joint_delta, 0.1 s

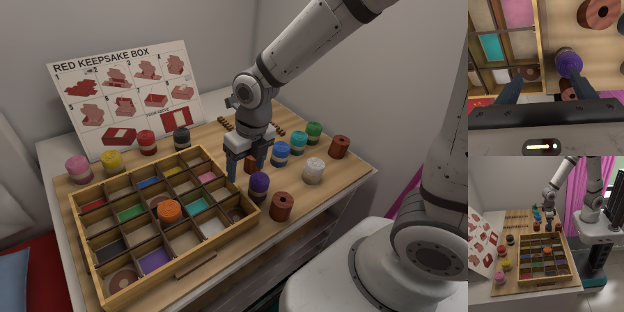R joints -17 11 133 1 37 16, 406 107 139, 0 1 -100, 1 -100 -1, 76. Torso joints 520. Base. Camera 75 399 593, 58 -44 -68, -57 -82 5

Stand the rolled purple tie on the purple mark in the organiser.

R551497526494478454500 B500500500
